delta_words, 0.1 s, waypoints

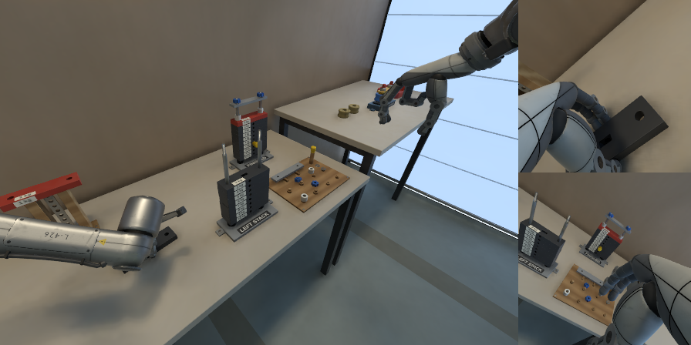R 319 201 463, 0 100 0, -59 0 81, 62, tips 12 12 134, 25 90 136, 7 90 136, -11 44 71. L -325 557 400, -6 100 -6, 73 0 -68, 50, tips 13 -18 134, 26 -85 136, 7 -83 135, -11 -43 72. Base. Head -11 36. Camera 573, 0 59 81, 100 0 0

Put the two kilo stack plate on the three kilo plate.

R away 1t500500500i500501500m500500500r500500499 L down 1 tipaway 0 close 4t500501500i500506500m500501500r500500500 B500500500 E499500
